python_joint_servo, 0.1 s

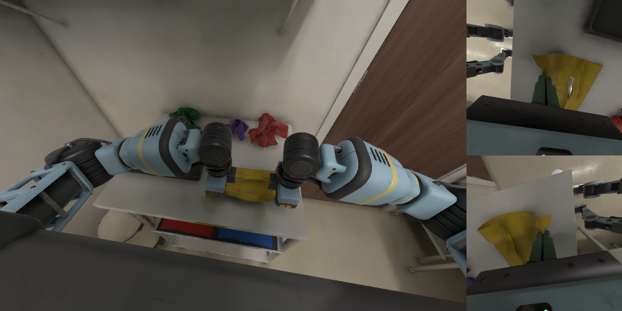R joints 90 30 -76 117 73 -100 -6, 400 -95 67, -1 0 -100, -100 1 1, 2. L joints 91 28 -76 115 72 -101 -7, 405 83 69, 0 0 -100, 100 -1 0, 2. Torso joints 431. Base. Head 8 50. Camera 177 11 517, 64 9 -76, 15 -99 0
right.servo_j([1.573, 0.524, -1.332, 2.041, 1.268, -1.749, -0.110])
right.gripper.move(0.002)
left.servo_j([1.580, 0.483, -1.332, 2.010, 1.261, -1.761, -0.124])
left.gripper.move(0.002)
torso.move(0.431)
base.move(0.000, 0.000, 0.000)
head.move(0.146, 0.867)

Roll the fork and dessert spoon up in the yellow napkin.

right.servo_j([1.611, 0.509, -1.305, 1.992, 1.323, -1.776, -0.141])
right.gripper.move(0.000)
left.servo_j([1.655, 0.480, -1.345, 1.959, 1.339, -1.745, -0.152])
left.gripper.move(0.000)
